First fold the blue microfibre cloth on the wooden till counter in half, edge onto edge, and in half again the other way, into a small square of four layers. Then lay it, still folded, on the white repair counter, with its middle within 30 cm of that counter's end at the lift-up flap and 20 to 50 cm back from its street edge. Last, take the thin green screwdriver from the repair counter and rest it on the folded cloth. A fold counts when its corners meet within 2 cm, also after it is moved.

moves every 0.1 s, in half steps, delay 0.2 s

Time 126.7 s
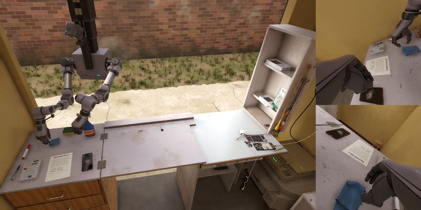C535 R299755495504600508522507403029t515525624i522568625m505570625r489540565l473538559e303728590 L370722482500600500569500573000t514457624i521447626m505449625r488459560l473461555e387705571

R510508497500502504500i500501500
R512508498500502504500
R511508499500502504500m500501500
R510508497500502504500
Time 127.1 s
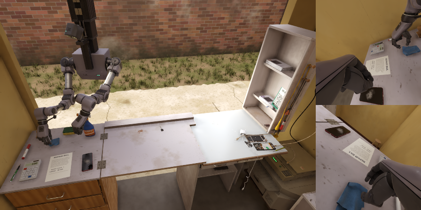C535 R301757494500600509521508402029t515524624i522569625m505569625r489540566l473538560e306728590 L370722482500600500569500573000t514457624i521447626m505449625r488459560l473461555e387705571

R510506497500502504500
R511506499500502504500
R508508498500502504500
R506512499
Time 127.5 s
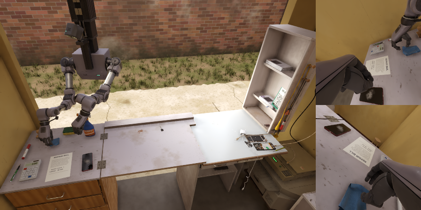C535 R303758494497600509519509402030t515524624i522569625m505570625r489540566l473538560e308727590 L370722482500600500569500573000t514457624i521447626m505449625r488459560l473461555e387705571

R503514498501502502500
R503516501
R502516499
R500518500
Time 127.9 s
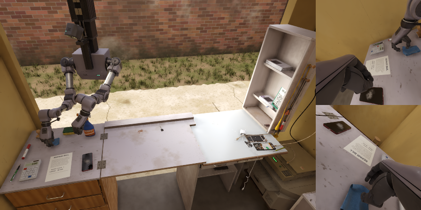C535 R304760494495599509518510402030t515524624i522569625m505570625r489540566l473538560e310727590 L370722482500600500569500573000t514457624i521447626m505449625r488459560l473461555e387705571

R500518500
R500516500
R500516500
R500510500
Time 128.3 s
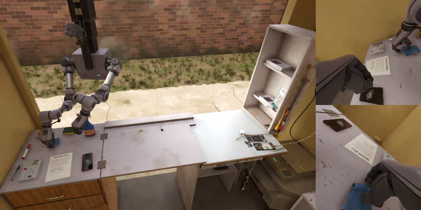C535 R304764494495599510518510402030t515524624i522569625m505570625r489540566l473538560e310728591 L370722482500600500569500573000t514457624i521447626m505449625r488459560l473461555e387705571

hold
hold
Rt500503500i500498500m500497500
Rt500504500i500496500m500496500
Rm500496500
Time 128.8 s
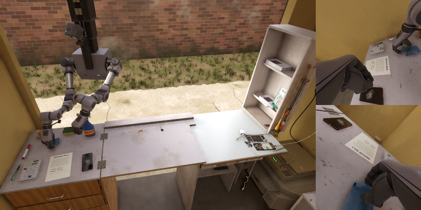C535 R304766494495599509518510402030t515524624i522569625m505570625r489540566l473538560e310728591 L370722482500600500569500573000t514457624i521447626m505449625r488459560l473461555e387705571

Rt500503500i500496500m500496500
Rt500503500i500496500m500496500
Rt500503500i500496500m500496500
Rt500503500i500496500m500496500
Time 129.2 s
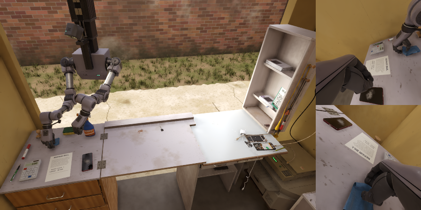C535 R304766494495599509518510402021t515528624i522564625m505564625r489540566l473538560e310728591 L370722482500600500569500573000t514457624i521447626m505449625r488459560l473461555e387705571

Rt500503500i500496500m500495500
Rt500503500i500496500m500495500
Rt500503500i500496500m500495500
Rt500503500i500496500m500495500
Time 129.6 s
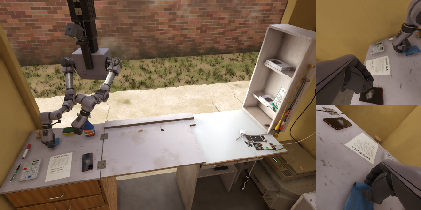C535 R304766494495599509518510402011t515533624i521559625m505558625r489540566l473538560e310728591 L370722482500600500569500573000t514457624i521447626m505449625r488459560l473461555e387705571

Rt500503500i500495500m500495500
Rt500504500i500495500m500495500
Ri500495500m500495500
Rt500504500i500495499m500495500
